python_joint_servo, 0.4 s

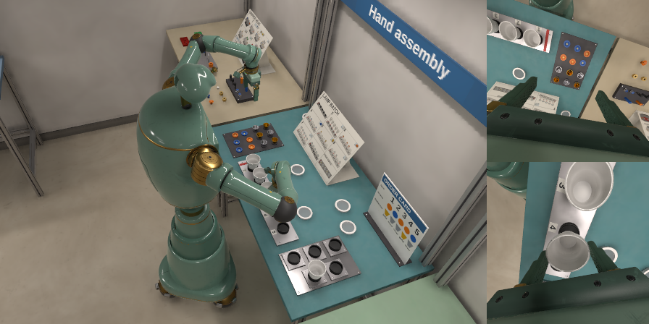R joints 76 48 -104 116 -137 86 -72, 359 -204 116, -1 0 -100, 87 50 -1, 72. L joints 112 60 -97 114 141 -116 96, 402 282 372, 1 0 -100, -6 100 0, 110. Torso joints 462. Base. Camera -170 -1174 1547, 24 64 -73, 94 -33 2
right.servo_j([1.333, 0.842, -1.811, 2.031, -2.384, 1.500, -1.261])
right.gripper.move(0.072)
left.servo_j([1.956, 1.046, -1.696, 1.992, 2.463, -2.025, 1.676])
left.gripper.move(0.110)
torso.move(0.462)
base.move(0.000, 0.000, 0.000)

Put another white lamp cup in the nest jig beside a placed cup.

right.servo_j([1.268, 0.800, -1.818, 1.970, -2.412, 1.442, -1.233])
right.gripper.move(0.066)
left.servo_j([1.956, 1.046, -1.696, 1.991, 2.463, -2.025, 1.674])
